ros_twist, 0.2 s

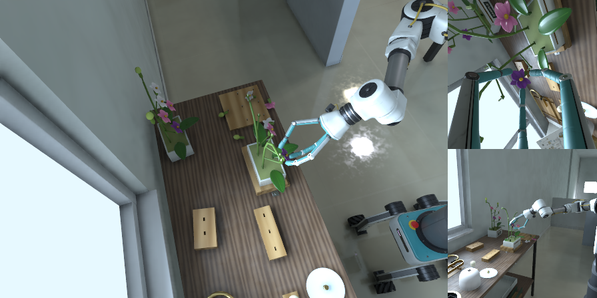R 700 -255 241, 76 7 -65, -42 82 -40, 48, tips 0 -32 199, 21 13 199, -29 17 200. Base. Camera 890 130 1079, 0 -48 -88, -98 18 -10

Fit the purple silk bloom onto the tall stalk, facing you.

twist: {linear: {x: 0.001, y: 0.000, z: -0.007}, angular: {x: 0.00, y: 0.00, z: 0.00}}
gripper: {position: 0.033}
thumb: {thumb_x: 0.000, thumb_y: 0.000, thumb_z: 0.000}
index: {index_x: 0.000, index_y: 0.000, index_z: 0.000}
middle: {middle_x: 0.000, middle_y: 0.000, middle_z: 0.000}
cmd_vel: {linear: {x: 0.000, y: 0.000}, angular: {z: 0.00}}
